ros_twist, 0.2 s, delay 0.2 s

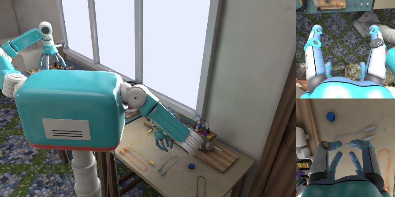R 141 -435 110, -16 -40 -90, 10 90 -42, 30, tips 0 -21 123, 22 0 123, 0 22 123, -22 0 123. L 405 259 474, 1 0 -100, 0 -100 0, 126, tips 0 73 123, 73 0 123, 0 -73 123, -73 0 123. Base. Camera -930 -368 1046, 86 4 -50, 5 -100 2

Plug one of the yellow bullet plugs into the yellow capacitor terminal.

right_twist: {linear: {x: -0.040, y: 0.115, z: -0.048}, angular: {x: -0.15, y: 0.59, z: 0.11}}
right_gripper: {position: 0.029}
right_thumb: {thumb_x: 0.000, thumb_y: 0.000, thumb_z: 0.000}
right_index: {index_x: 0.000, index_y: 0.000, index_z: 0.000}
right_middle: {middle_x: 0.000, middle_y: 0.000, middle_z: 0.000}
right_ring: {ring_x: 0.000, ring_y: 0.000, ring_z: 0.000}
left_twist: {linear: {x: 0.002, y: 0.000, z: -0.001}, angular: {x: 0.00, y: 0.00, z: 0.00}}
left_gripper: {position: 0.126}
left_thumb: {thumb_x: 0.000, thumb_y: 0.000, thumb_z: 0.000}
left_index: {index_x: 0.000, index_y: 0.000, index_z: 0.000}
left_middle: {middle_x: 0.000, middle_y: 0.000, middle_z: 0.000}
left_ring: {ring_x: 0.000, ring_y: 0.000, ring_z: 0.000}
cmd_vel: {linear: {x: 0.000, y: 0.000}, angular: {z: 0.00}}
